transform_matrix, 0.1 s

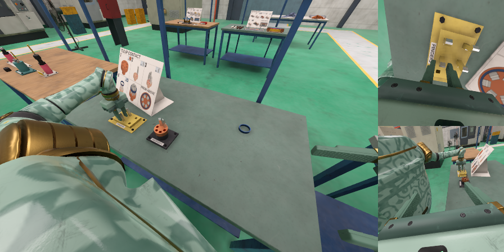R 333 -58 308, -42 89 -19, 90 44 6, 110. L 256 659 53, 0 0 -100, 97 25 0, 27. Camera 136 55 504, 50 48 -72, 69 -73 0
right matrix: -0.140 0.896 -0.422 0.333 0.140 0.439 0.887 -0.058 0.980 0.065 -0.187 0.308; gripper: 0.110
left matrix: -0.249 0.969 0.000 0.256 0.969 0.249 -0.002 0.659 -0.002 0.000 -1.000 0.053; gripper: 0.027

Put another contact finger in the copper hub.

right matrix: -0.140 0.896 -0.422 0.333 0.140 0.440 0.887 -0.058 0.980 0.065 -0.187 0.308
left matrix: -0.249 0.969 0.001 0.256 0.969 0.249 -0.002 0.660 -0.002 0.000 -1.000 0.053; gripper: 0.000
